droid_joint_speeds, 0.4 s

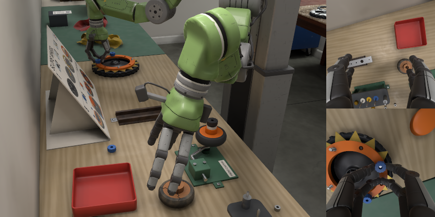R joints 42 5 17 74 140 119 121, 392 -480 871, 0 0 -100, 92 -40 0, 19, tips 18 -17 146, 18 17 146, -18 5 142, -18 -5 142. L joints 54 12 11 101 138 147 149, 399 527 1030, 32 -1 -95, -26 -96 -8, 126, tips 18 74 147, 18 -74 147, -18 -74 147, -18 74 147. Torso joints 848. Base. Camera 556 1039 1438, -26 -84 -48, -96 29 1

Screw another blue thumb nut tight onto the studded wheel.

[0.01, -0.02, -0.01, 0.04, -0.01, 0.02, 0.35, 0.97, 0.000, 0.000, 0.000, 0.000, 0.000, 0.000, 0.000, 0.000, 0.000, 0.000, 0.000, 0.000, 0.00, 0.00, 0.00, 0.00, 0.00, 0.00, 0.00, 0.00, 0.000, 0.000, 0.000, 0.000, 0.000, 0.000, 0.000, 0.000, 0.000, 0.000, 0.000, 0.000, 0.000, 0.000, 0.000, 0.000]
